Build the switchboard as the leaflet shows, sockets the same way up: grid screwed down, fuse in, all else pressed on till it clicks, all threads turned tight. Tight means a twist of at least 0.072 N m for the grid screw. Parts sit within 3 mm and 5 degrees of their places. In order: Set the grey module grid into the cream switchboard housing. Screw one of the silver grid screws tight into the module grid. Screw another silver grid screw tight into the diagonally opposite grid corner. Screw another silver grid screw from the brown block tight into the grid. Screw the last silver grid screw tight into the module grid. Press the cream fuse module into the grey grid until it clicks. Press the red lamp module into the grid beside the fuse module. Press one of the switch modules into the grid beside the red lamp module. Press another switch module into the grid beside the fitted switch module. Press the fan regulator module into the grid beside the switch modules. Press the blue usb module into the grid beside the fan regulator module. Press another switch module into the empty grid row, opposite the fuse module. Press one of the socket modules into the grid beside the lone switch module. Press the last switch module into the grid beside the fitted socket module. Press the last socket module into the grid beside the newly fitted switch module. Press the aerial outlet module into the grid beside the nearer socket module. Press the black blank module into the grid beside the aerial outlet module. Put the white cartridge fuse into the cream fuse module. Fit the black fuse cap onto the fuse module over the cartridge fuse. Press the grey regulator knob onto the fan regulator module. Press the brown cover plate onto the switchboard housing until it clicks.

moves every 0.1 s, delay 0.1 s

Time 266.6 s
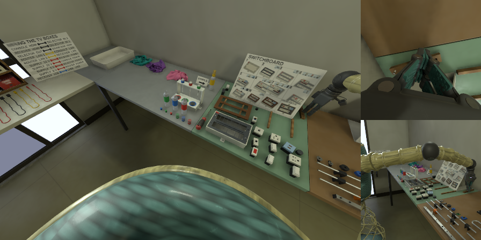C551 R705644383501600500413500451000e668551274

R499498499
R499493499
R498488498500498500500
R496486494500493500500
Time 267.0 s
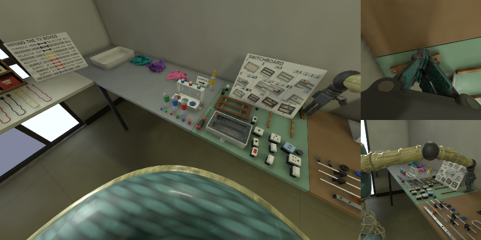C551 R705642383501600500413500451000e668549273

R491490487500486500500
R486496479500476500500e511497472
R481500470500467500500e514499463
R476501463500460500500e515499456
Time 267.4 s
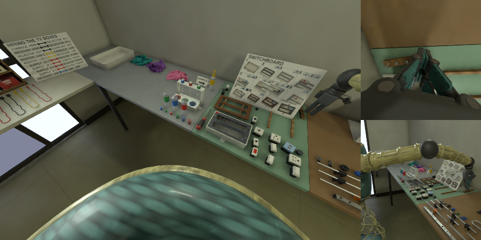C551 R701639376501600500430501429000e673547261

R473501460500455500500e515503453
R472501459500454501500e513504453
R470501460499454501500e511507456
R466500462499453500500e509508459
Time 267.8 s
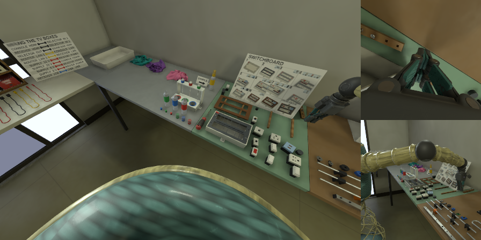C551 R689640359501600501488501401000e678549241

R459499469499454500500e506507468
R450496478499456501500e503503480
R444495488499460501500e501500491
R441493497499465501500e498494505
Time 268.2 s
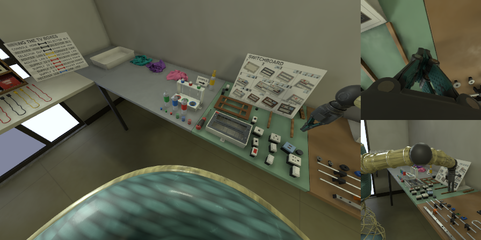C551 R671639347500600501552500415000e680551231

R440493502499469501500e496490515
R440492505499471501500e495490521
R439492506499471501500e495489522
R439492506499471501500e493488527
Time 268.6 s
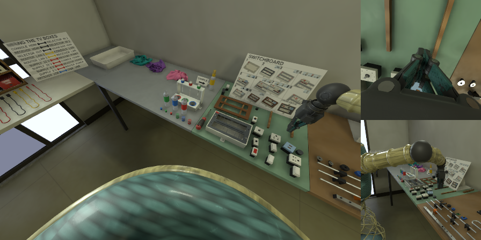C551 R646636348500600500585500447000e678546238

R439493506500471500500e491487530
R439493506500471500500e490487531
R440492505500472501500e488488533
R441492505499472501500e487488534
